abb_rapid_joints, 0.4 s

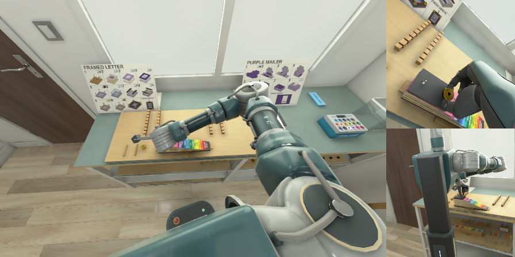R joints 74 28 -104 118 32 -92 113, 458 -8 897, 0 0 -100, 96 -26 0, 11, tips 13 28 124, 16 63 125, 6 45 69, -10 42 62, -22 41 56. Torso joints 757. Base. Head -18 56. Camera 121 -25 1466, 53 -17 -83, -31 -95 0
MoveAbsJ [73.8,27.6,-104.3,117.8,31.9,-92.1,112.8], vmax, fine, tool0;
g_MoveTo 10.8;
Set_thumb [13.3,28.4,124.1];
Set_index [16.2,63.4,125.0];
Set_middle [6.1,45.1,68.9];
Set_ring [-10.1,41.8,61.6];
Set_little [-21.8,40.7,56.1];
Set_torso [756.9];
Set_base [0.0,0.0,0.0];
Set_head [-18.3,56.0];

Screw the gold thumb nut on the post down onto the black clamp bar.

MoveAbsJ [73.8,27.6,-104.2,117.8,32.0,-92.1,112.8], vmax, fine, tool0;
g_MoveTo 17.6;
Set_thumb [9.8,24.5,124.2];
Set_index [19.6,67.8,125.2];
Set_middle [6.1,45.1,68.6];
Set_little [-21.8,40.7,55.7];
Set_base [0.0,0.1,0.0];
